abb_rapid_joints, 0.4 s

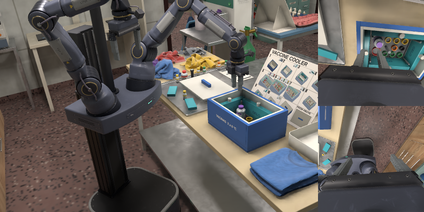R joints -52 -2 -24 85 -19 105 24, 331 -202 504, 0 0 -100, 0 -100 0, 110. L joints 3 39 -6 81 -18 57 64, 543 294 183, 1 -1 -100, 89 -46 1, 35. Torso joints 581. Base. Camera 1124 -1028 883, -56 68 -48, 80 59 -10
T_ROB_R: MoveAbsJ [-51.5,-1.7,-24.0,85.4,-19.0,105.0,24.1], vmax, fine, tool0;
T_ROB_R: g_MoveTo 110.0;
T_ROB_L: MoveAbsJ [3.4,39.5,-6.3,81.2,-18.4,57.5,64.2], vmax, fine, tool0;
T_ROB_L: g_MoveTo 34.8;
Set_torso [581.4];
Set_base [0.0,0.0,0.0];

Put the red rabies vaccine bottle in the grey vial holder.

T_ROB_R: MoveAbsJ [-51.5,-1.6,-24.0,85.3,-19.0,104.9,24.0], vmax, fine, tool0;
T_ROB_L: MoveAbsJ [9.0,27.0,-8.4,98.0,-19.4,51.1,58.2], vmax, fine, tool0;
